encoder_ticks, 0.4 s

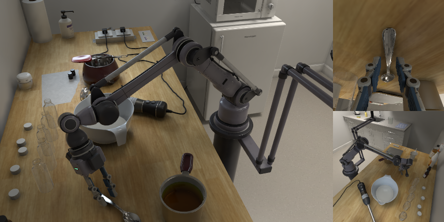R joints -18 47 112 25 99 -109, 500 265 34, -28 36 -89, -78 -62 0, 28. Camera 460 818 736, -19 -77 -60, -97 23 0
1846,2580,3324,2337,3175,812,28

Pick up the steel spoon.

1847,2586,3338,2338,3174,811,28
